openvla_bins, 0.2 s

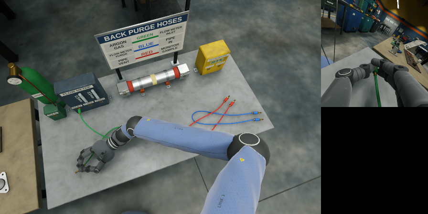R -365 284 868, -77 62 13, -63 -76 -14, 0, tips 0 -9 174, 15 0 174, -15 17 178. Base. Camera 992, -1 -38 -92

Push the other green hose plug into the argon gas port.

122 120 122 128 139 156 0 128 128 128 128 128 128 128 128 128 128 128 128
